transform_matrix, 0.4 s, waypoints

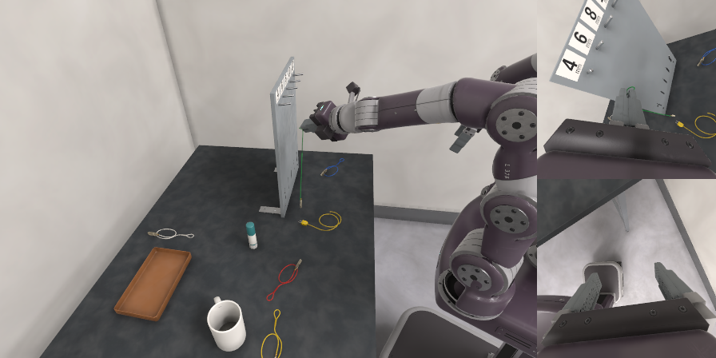R 241 -311 189, 32 5 -95, 14 -99 -1, 94. L 545 105 355, 87 -20 -45, -49 -38 -78, 3. Base. Camera 88 765 789, 55 -58 -60, -77 -64 -9
right matrix: 0.939 0.136 0.317 0.241 0.126 -0.991 0.052 -0.311 0.321 -0.009 -0.947 0.189; gripper: 0.094
left matrix: 0.016 -0.489 0.872 0.545 -0.903 -0.382 -0.198 0.105 0.430 -0.784 -0.448 0.355; gripper: 0.003
base: 0.000 0.000 0.000

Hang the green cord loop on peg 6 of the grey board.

right matrix: 0.938 0.136 0.318 0.241 0.126 -0.991 0.053 -0.311 0.322 -0.009 -0.947 0.189
left matrix: -0.046 -0.116 0.992 0.547 -0.965 -0.252 -0.074 0.057 0.258 -0.961 -0.100 0.371; gripper: 0.006
